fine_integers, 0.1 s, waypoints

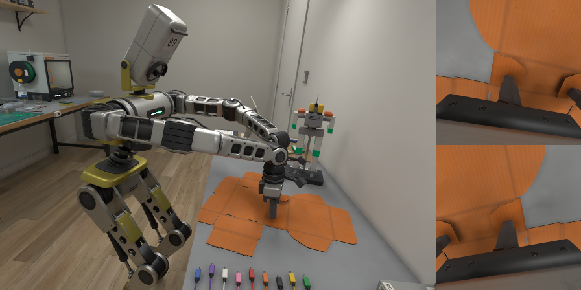R 601 -87 24, 12 0 -99, 1 -100 0, 0. L 597 60 24, 11 0 -99, 1 -100 0, 0. Base. Camera 637 -805 488, -30 90 -33, 94 34 6
60137,-8701,2367,31360,151,1833,0,59729,6000,2351,31367,152,1748,0,0,0,0

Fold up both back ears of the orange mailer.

60283,-9605,5566,31301,-44,1951,4,59958,6791,5649,31400,-32,1881,0,0,-2,-1
